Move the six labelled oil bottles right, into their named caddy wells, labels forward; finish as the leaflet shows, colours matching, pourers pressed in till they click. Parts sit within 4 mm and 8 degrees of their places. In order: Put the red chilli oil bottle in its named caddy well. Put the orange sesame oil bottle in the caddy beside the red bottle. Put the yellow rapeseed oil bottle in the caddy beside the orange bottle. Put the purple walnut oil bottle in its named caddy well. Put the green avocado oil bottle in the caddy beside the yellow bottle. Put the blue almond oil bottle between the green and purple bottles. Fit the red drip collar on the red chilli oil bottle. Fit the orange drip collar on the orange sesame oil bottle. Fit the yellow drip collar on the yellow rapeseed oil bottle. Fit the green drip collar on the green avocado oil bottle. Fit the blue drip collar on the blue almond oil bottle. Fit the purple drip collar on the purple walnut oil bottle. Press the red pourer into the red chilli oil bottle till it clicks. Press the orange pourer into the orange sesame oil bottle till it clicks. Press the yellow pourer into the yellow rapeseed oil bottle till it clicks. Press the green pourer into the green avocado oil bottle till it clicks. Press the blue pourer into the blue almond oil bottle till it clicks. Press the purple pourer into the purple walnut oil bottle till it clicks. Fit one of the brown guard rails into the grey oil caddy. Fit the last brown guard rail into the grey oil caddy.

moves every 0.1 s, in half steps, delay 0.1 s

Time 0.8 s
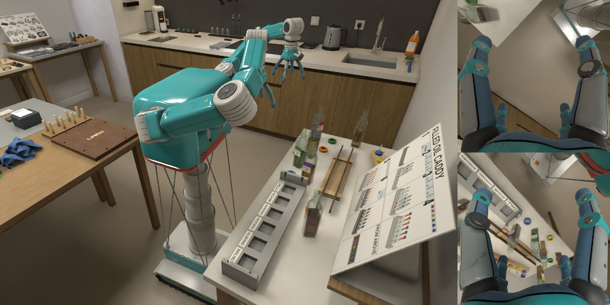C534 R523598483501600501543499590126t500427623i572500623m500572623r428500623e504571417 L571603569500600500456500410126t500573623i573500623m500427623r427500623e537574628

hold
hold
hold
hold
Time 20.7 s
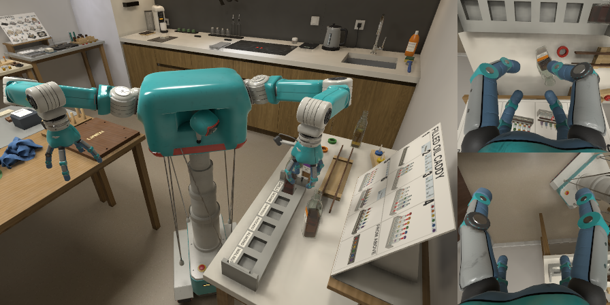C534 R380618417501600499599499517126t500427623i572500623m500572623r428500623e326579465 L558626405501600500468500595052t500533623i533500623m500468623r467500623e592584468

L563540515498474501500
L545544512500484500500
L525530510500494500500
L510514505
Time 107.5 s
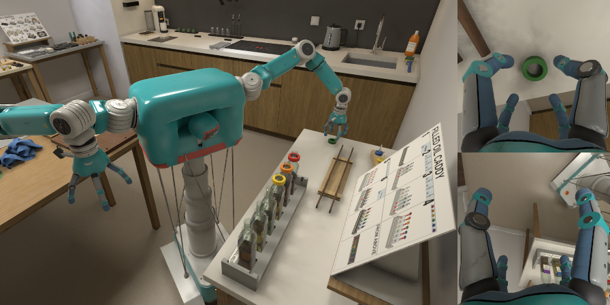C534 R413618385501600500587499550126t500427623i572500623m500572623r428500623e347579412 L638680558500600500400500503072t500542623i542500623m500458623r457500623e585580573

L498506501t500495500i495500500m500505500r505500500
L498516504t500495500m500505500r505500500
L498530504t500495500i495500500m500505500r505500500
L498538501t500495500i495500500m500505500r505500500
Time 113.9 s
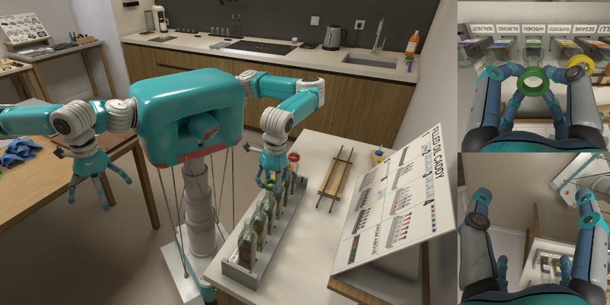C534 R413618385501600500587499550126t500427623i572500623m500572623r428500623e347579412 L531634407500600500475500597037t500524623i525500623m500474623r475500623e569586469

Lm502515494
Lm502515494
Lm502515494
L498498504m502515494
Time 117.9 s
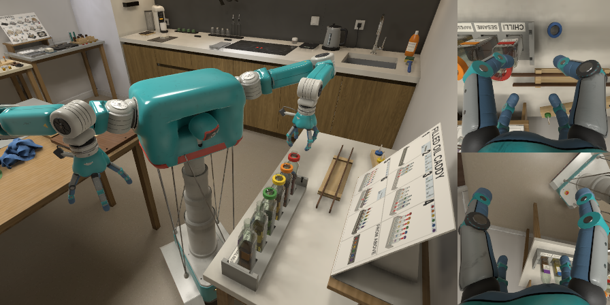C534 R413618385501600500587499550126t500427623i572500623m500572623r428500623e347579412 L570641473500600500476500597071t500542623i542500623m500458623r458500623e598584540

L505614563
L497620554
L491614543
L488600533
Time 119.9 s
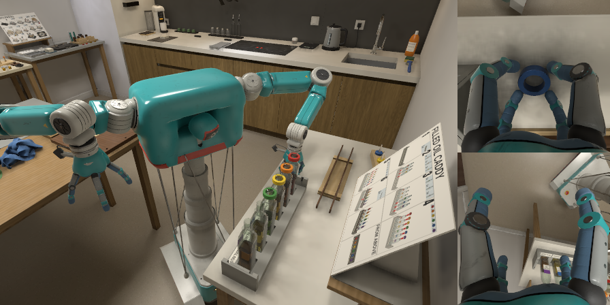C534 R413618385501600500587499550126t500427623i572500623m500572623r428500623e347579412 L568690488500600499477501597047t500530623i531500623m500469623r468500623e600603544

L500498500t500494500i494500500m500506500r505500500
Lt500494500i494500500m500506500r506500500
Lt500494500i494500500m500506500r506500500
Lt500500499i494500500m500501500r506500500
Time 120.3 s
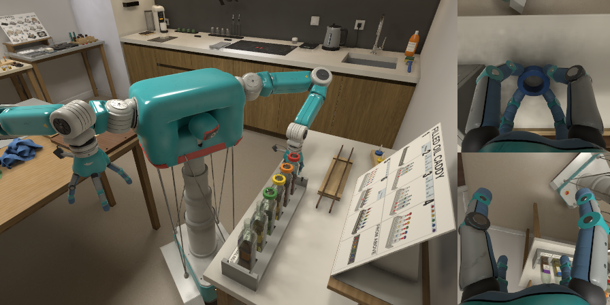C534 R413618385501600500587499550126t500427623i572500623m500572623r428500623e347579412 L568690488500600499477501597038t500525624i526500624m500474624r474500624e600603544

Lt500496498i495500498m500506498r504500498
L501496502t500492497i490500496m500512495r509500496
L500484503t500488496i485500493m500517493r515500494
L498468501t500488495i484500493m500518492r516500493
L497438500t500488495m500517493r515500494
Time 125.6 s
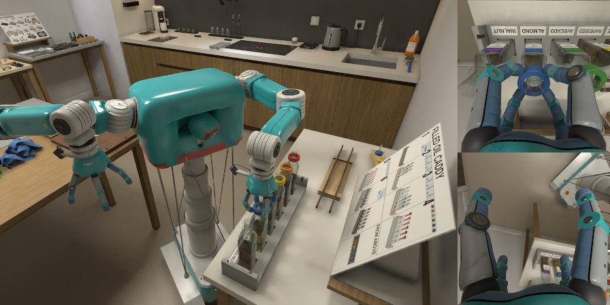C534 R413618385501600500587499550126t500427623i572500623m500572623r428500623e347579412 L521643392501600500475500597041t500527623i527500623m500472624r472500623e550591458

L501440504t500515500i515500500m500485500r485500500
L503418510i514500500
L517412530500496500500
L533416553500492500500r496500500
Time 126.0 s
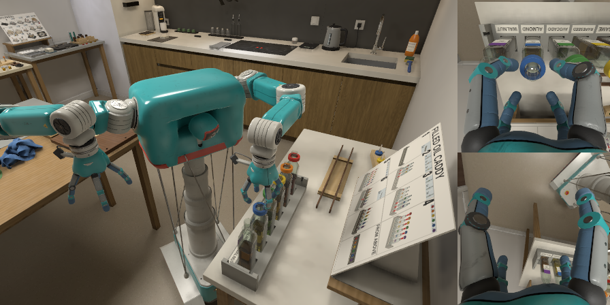C534 R413618385501600500587499550126t500427623i572500623m500572623r428500623e347579412 L522629393501600500474500597067t500540624i539500624m500460624r460500623e552583460

L552432579500486500500
L565450599500480500500
L570472608500474500500e604482586
L570490611498470501500e597486597
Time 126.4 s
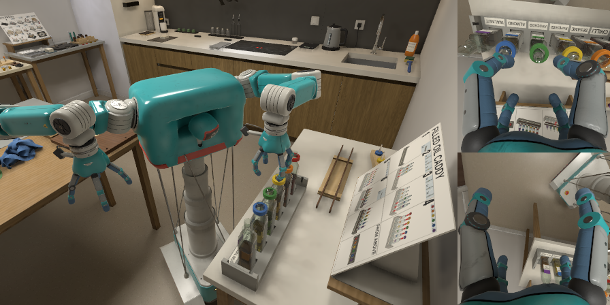C534 R413618385501600500587499550126t500427623i572500623m500572623r428500623e347579412 L534616411501600499463501593072t500542623i542500623m500457624r458500623e572577475

L568506609498468501500e588498601
L568516609500466503500
L567524608501466502500
L567530605500466500500
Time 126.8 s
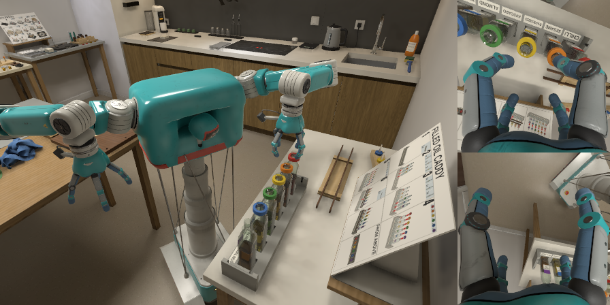C534 R413618385501600500587499550126t500427623i572500623m500572623r428500623e347579412 L549618434500600497442502581072t500542623i542500623m500457624r458500623e590578499

L565532605498468501500
L563534606498468501500
L562538604500468500500
L561544600500468500500e508502630
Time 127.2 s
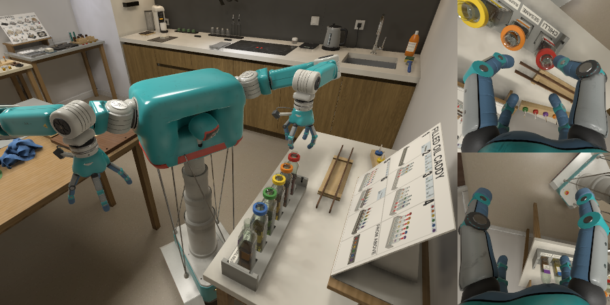C534 R413618385501600500587499550126t500427623i572500623m500572623r428500623e347579412 L564626457501600496424503564072t500542623i542500623m500457624r458500623e598580526

L558552597497468500500
L559562594497468500500
L558572590500474500500
L555576584500480500500
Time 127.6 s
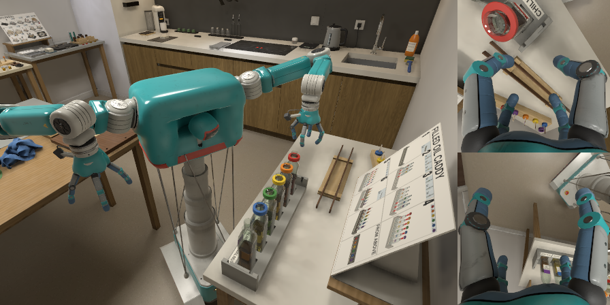C534 R413618385501600500587499550126t500427623i572500623m500572623r428500623e347579412 L577639477502600494411504544072t500542623i542500623m500457624r458500623e595580553

L547572570500486500500
L538562557500492500500
L527544540500496500500
L517528525
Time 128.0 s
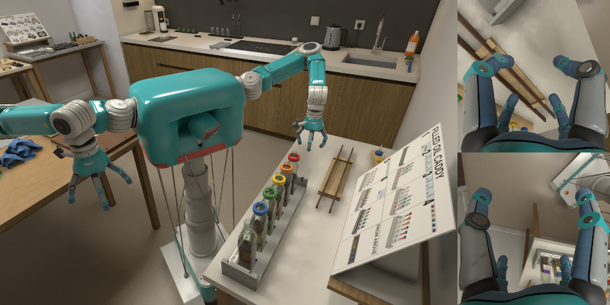C534 R413618385501600500587499550126t500427623i572500623m500572623r428500623e347579412 L587654492502600495407504536072t500542623i542500623m500457624r458500623e590579564

L507512512
hold
hold
hold
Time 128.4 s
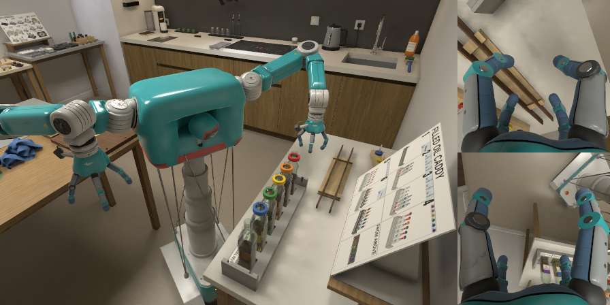C534 R413618385501600500587499550126t500427623i572500623m500572623r428500623e347579412 L588657494503600495407504536072t500542623i542500623m500457624r458500623e589579565

hold
hold
L499498498
hold
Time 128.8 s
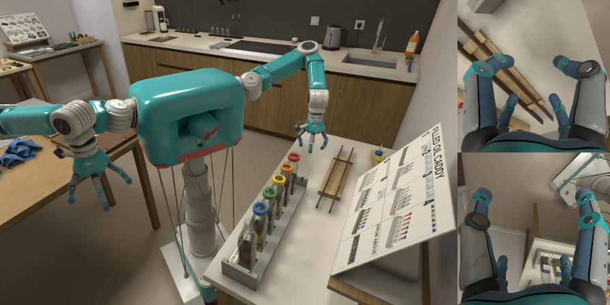C534 R413618385501600500587499550126t500427623i572500623m500572623r428500623e347579412 L588657494503600495407504536072t500542623i542500623m500457624r458500623e589579565

hold
hold
hold
B500500505
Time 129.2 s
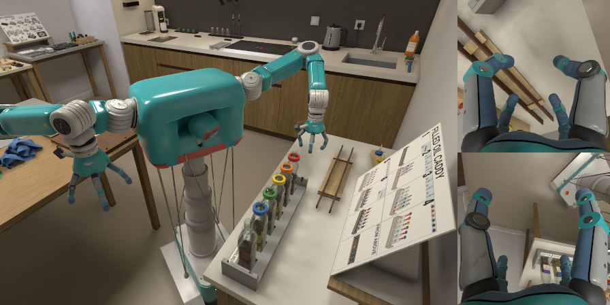C534 R413618385501600500587499550126t500427623i572500623m500572623r428500623e347579412 L588657494503600495407504536072t500542623i542500623m500457624r458500623e589579565

B500500513
B500500523
B500501533
R501498502 B500502542
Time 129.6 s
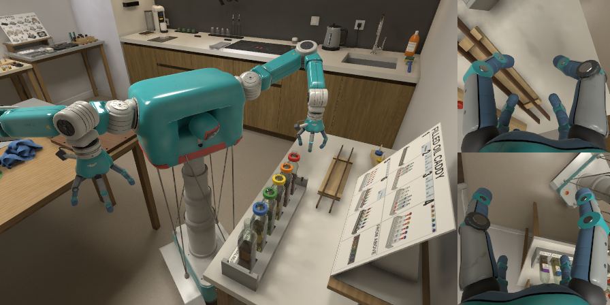C534 R418618383501600500584499554126t500427623i572500623m500572623r428500623e352579405 L588657499503600495405504532072t500542623i542500623m500457624r458500623e585579572

L501498502 B500502550
B500503557
B500504564
B500506569
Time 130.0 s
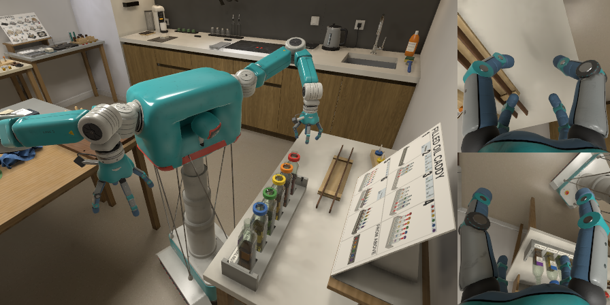C534 R436618378501600500576499566126t500427623i572500623m500572623r428500623e368579389 L587656518504600495402504517072t500542623i542500623m500457624r458500623e572579591

R502498499 B500508575
L501498502 B500509578
R503498501 B499511580
B499513579
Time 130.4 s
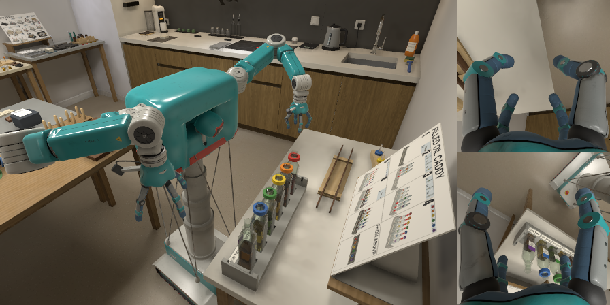C534 R465618375501600500559499581126t500427623i572500623m500572623r428500623e397579369 L580656546505600496400504495072t500542623i542500623m500457624r458500623e548579614

B498516577
B498518576
B498520576
B499522574
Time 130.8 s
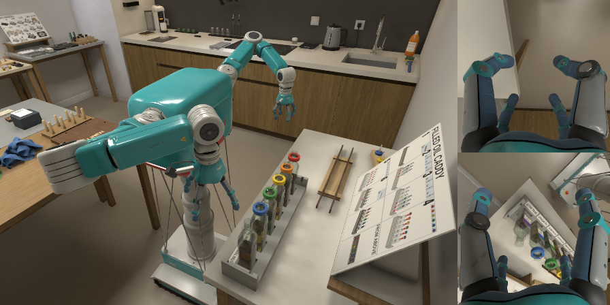C534 R495618379501600500538499592126t500427623i572500623m500572623r428500623e430579357 L566656571505600497404504472072t500542623i542500623m500457624r458500623e520579630

B499524568
B500526565
B501527561
B502529553
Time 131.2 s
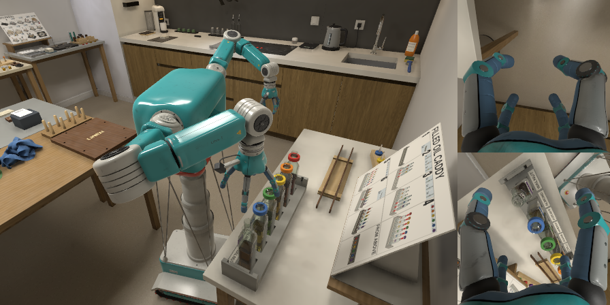C534 R518618387501600501519499598126t500427623i572500623m500572623r428500623e457579354 L550656591506600499412505453072t500542623i542500623m500457624r458500623e494579639

R498496500 L502500500 B503530547
B505531539
L502498501 B505532523
L503498499 B505533509
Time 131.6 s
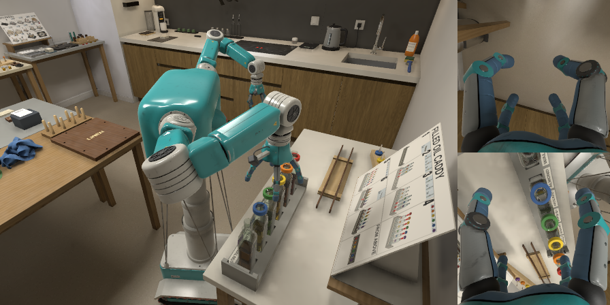C534 R534618397501600501505499600126t500427623i572500623m500572623r428500623e476579354 L536657602506600499419504441072t500542623i542500623m500457624r458500623e477579641

R497498497 B504533504
B509534500
B521534499
L506500502 B536533488
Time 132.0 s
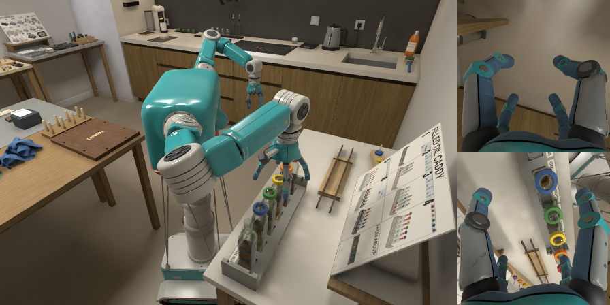C534 R539617399501600501501499600126t500427623i572500623m500572623r428500623e486579355 L534656605506600500422505438072t500542623i542500623m500457624r458500623e475579642

R511502498 L513502499 B548531480
R508502497 B554530479
B554529479
B549528478
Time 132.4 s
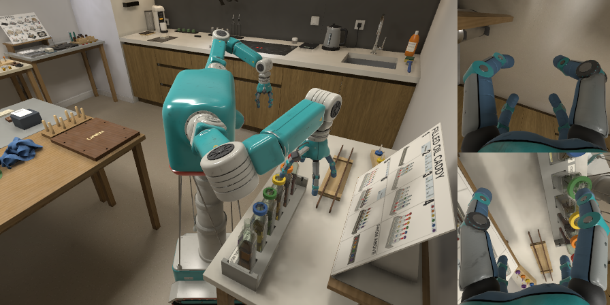C534 R561618400501600501500499600126t500427623i572500623m500572623r428500623e507579355 L555657606506600500422504437072t500542623i542500623m500457624r458500623e495579642

B539528477
L496496499 B525528477
B512528475
B505528470
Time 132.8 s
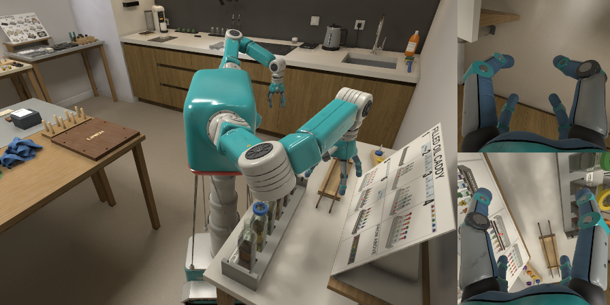C534 R574618400500600501500499600126t500427623i572500623m500572623r428500623e514579355 L568657605505600500422504437072t500542623i542500623m500457624r458500623e509579642

B503527476
B502525480
B502526471
B502525467
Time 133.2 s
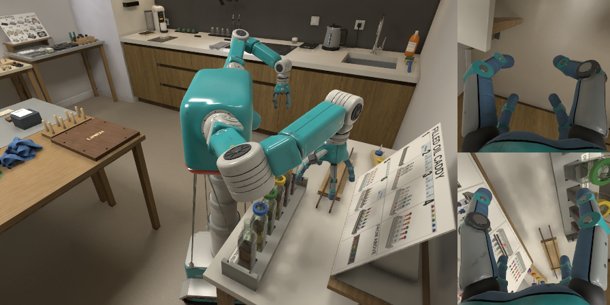C534 R563618393501600501510499600126t500427623i572500623m500572623r428500623e501579354 L577657599506600499417504445072t500542623i542500623m500457624r458500623e521579641

B502524462
R498498500 B503523455
B503522448
L500498498 B502522438
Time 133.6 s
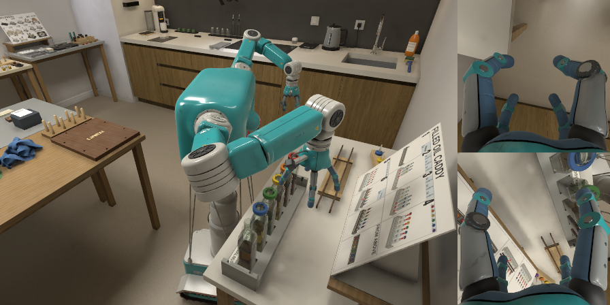C534 R549618386501600501521499598126t500427623i572500623m500572623r428500623e481579355 L587656589506600499411504455072t500542623i542500623m500457624r458500623e538579637

R496496500 B502520434
B503518437
L502498498 B504517431
B504516421
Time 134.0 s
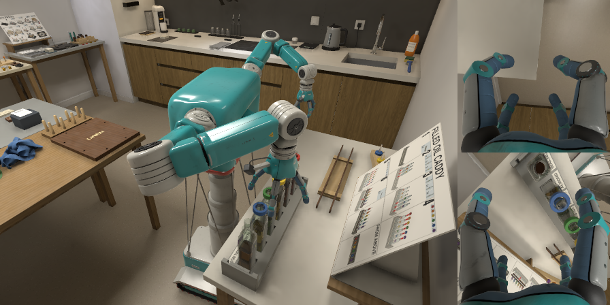C534 R525618379501600500540499592126t500427623i572500623m500572623r428500623e452579361 L602656570505600497404504473072t500542623i542500623m500457624r458500623e564579626

R498498500 B504515416
B503513416
B503511417
B503509415
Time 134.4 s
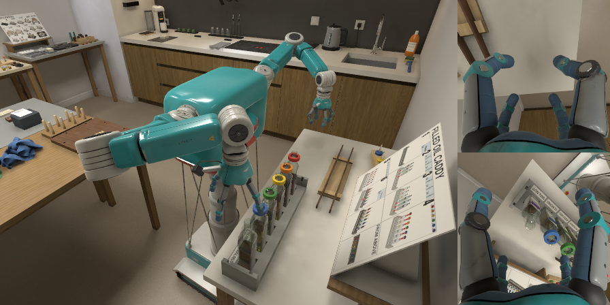C534 R496618375501600500561499580126t500427623i572500623m500572623r428500623e421579376 L615656543504600496400504497072t500542623i542500623m500457624r458500623e592579606

B502508412
B502506411
B501504415
B501501418
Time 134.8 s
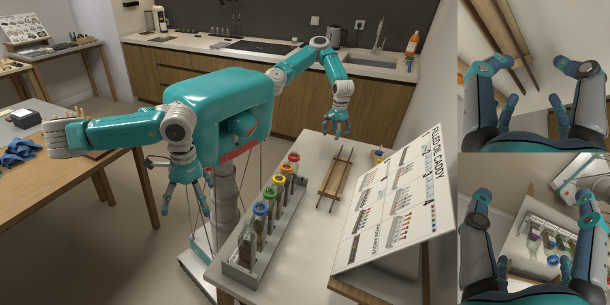C534 R466618379501600500578499563126t500427623i572500623m500572623r428500623e393579398 L623656512503600495402504521072t500542623i542500623m500457624r458500623e616579579

B501499420
L500498500 B501498423
B501496428
B501494433
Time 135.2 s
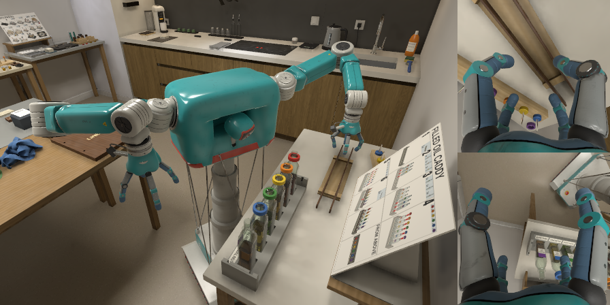C534 R440618389501600500590499544126t500427623i572500623m500572623r428500623e374579423 L623656483502600495410504542072t500542623i542500623m500457624r458500623e631580551

B501493438
B501491444
B501490452
L499498502 B501488459
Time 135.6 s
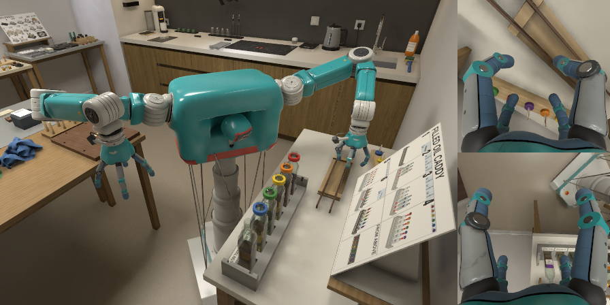C534 R422618399501600499596499527126t500427623i572500623m500572623r428500623e363579443 L618656461501600494418504558072t500542623i542500623m500457624r458500623e638580527

R500498500 B500487466
L501498503 B500486474
R500496500 B500485479
B500484487
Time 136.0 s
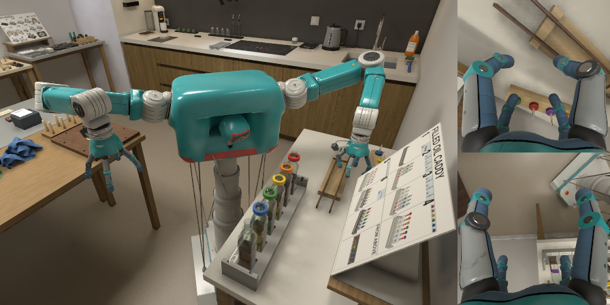C534 R413618406501600499598499518126t500427623i572500623m500572623r428500623e359579454 L615656449501600494424504565072t500542623i542500623m500457624r458500623e640579515

R503498499 L502498501
hold
L500496504
hold
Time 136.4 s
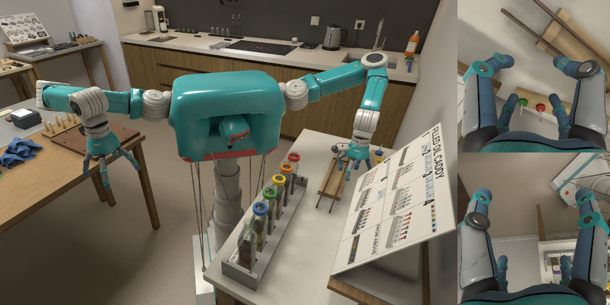C534 R413618407501600499599499516126t500427623i572500623m500572623r428500623e359579455 L614656447501600494425504566072t500542623i542500623m500457624r458500623e640579514

R498498499 L498498499
R498498499
hold
hold
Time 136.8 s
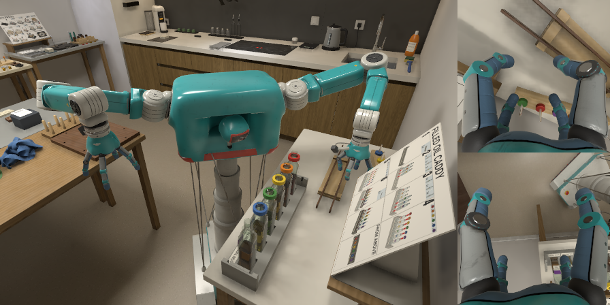C534 R412618407501600499599499516126t500427623i572500623m500572623r428500623e359579455 L614656447501600494425504566072t500542623i542500623m500457624r458500623e640579514

B500500500
hold
hold
hold
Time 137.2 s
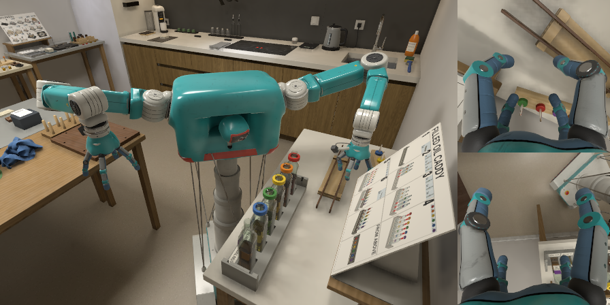C534 R412618407501600499599499516126t500427623i572500623m500572623r428500623e359579455 L614657447501600494425504566072t500542623i542500623m500457624r458500623e640579514

hold
hold
hold
hold
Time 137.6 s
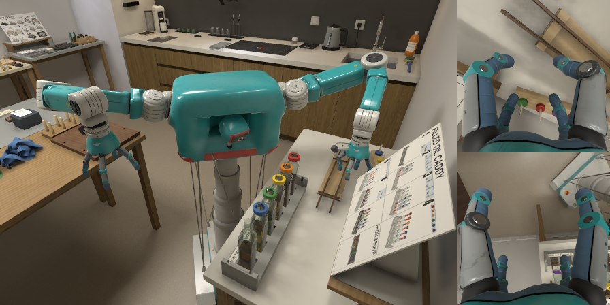C534 R412618407501600499599499516126t500427623i572500623m500572623r428500623e359579455 L614657447501600494425504566072t500542623i542500623m500457624r458500623e640579514

hold
Le503502499
Le501502498
Le501502498
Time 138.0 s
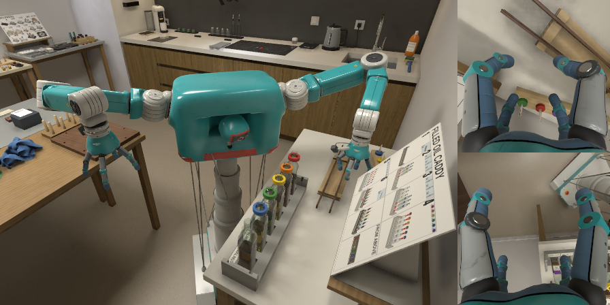C534 R412618407501600499599499516126t500427623i572500623m500572623r428500623e359579455 L614657447501600494425504566072t500542623i542500623m500457624r458500623e640579514

Le501504498
Le504520505
hold
L499498502500500500500e508534510
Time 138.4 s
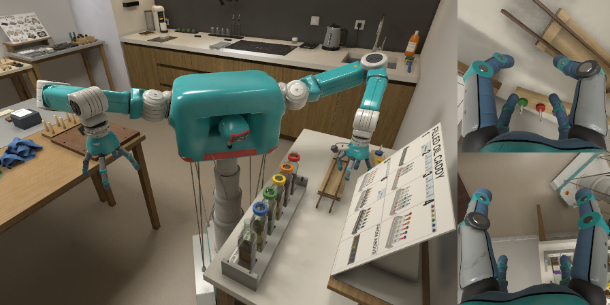C534 R412618407501600499599499516126t500427623i572500623m500572623r428500623e359579455 L614657447501600494425504566072t500542623i542500623m500457624r458500623e641581514

Le512548512
Le514562515
Le516580516
Le513586510
